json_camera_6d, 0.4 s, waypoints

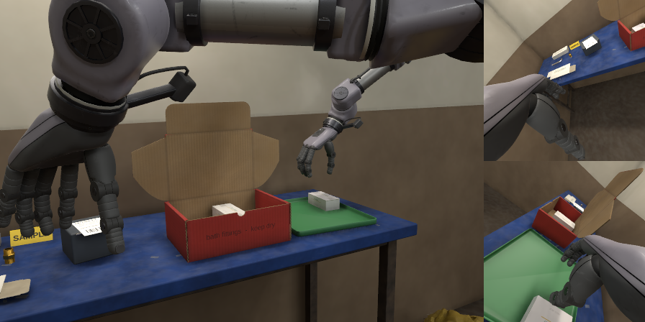R 240 33 1184, 3 99 16, -92 9 -37, 63, tips 15 8 124, 24 85 125, 5 85 126, -14 86 122, -36 85 110. L -170 74 405, 3 99 16, 79 7 -60, 96, tips 15 12 123, 26 -105 124, 5 -106 125, -16 -106 122, -40 -102 103. Base. Camera 367, -3 -99 -16
{"right": {"position": [0.240, 0.033, 1.184], "rotation": [0.381, 0.137, -0.914, -0.924, 0.086, -0.372], "gripper": 0.063, "thumb": [0.015, 0.008, 0.124], "index": [0.024, 0.085, 0.125], "middle": [0.005, 0.085, 0.126], "ring": [-0.014, 0.086, 0.122], "little": [-0.036, 0.085, 0.110]}, "left": {"position": [-0.170, 0.074, 0.405], "rotation": [0.607, -0.148, 0.781, 0.794, 0.075, -0.603], "gripper": 0.096, "thumb": [0.015, 0.012, 0.123], "index": [0.026, -0.105, 0.124], "middle": [0.005, -0.106, 0.125], "ring": [-0.016, -0.106, 0.122], "little": [-0.040, -0.102, 0.103]}, "base": [0.000, 0.000, 0.000]}

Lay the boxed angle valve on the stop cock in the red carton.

{"right": {"position": [0.271, 0.063, 1.252], "rotation": [0.375, 0.136, -0.917, -0.927, 0.086, -0.366], "gripper": 0.063, "thumb": [0.015, 0.008, 0.124], "index": [0.024, 0.086, 0.125], "middle": [0.005, 0.085, 0.126], "ring": [-0.015, 0.086, 0.122], "little": [-0.036, 0.085, 0.110]}, "left": {"position": [-0.170, 0.074, 0.405], "rotation": [0.607, -0.147, 0.781, 0.794, 0.075, -0.603], "gripper": 0.096, "thumb": [0.015, 0.012, 0.123], "index": [0.026, -0.105, 0.124], "middle": [0.005, -0.106, 0.125], "ring": [-0.016, -0.106, 0.122], "little": [-0.040, -0.102, 0.103]}, "base": [0.000, 0.000, 0.001]}
